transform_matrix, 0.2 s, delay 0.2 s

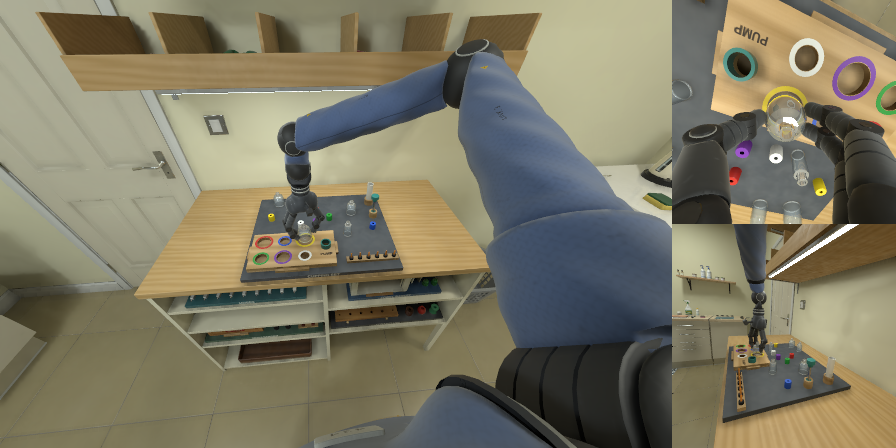R 766 -138 86, 0 2 -100, -5 100 2, 47, tips 0 -35 177, 15 35 178, -15 34 178. Base. Head -20 41. Camera 136 -35 674, 70 -26 -66, -34 -94 0
matrix: -0.999 -0.050 -0.001 0.766 -0.050 0.999 0.016 -0.138 0.000 0.016 -1.000 0.086; gripper: 0.047; thumb: 0.000 -0.035 0.177; index: 0.015 0.035 0.178; middle: -0.015 0.034 0.178
base: 0.000 0.000 0.000
head: -0.352 0.718

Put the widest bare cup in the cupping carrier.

matrix: -0.999 -0.050 -0.004 0.766 -0.050 0.999 0.018 -0.138 0.003 0.018 -1.000 0.085; gripper: 0.032; thumb: 0.000 -0.022 0.174; index: 0.015 0.026 0.176; middle: -0.015 0.026 0.176
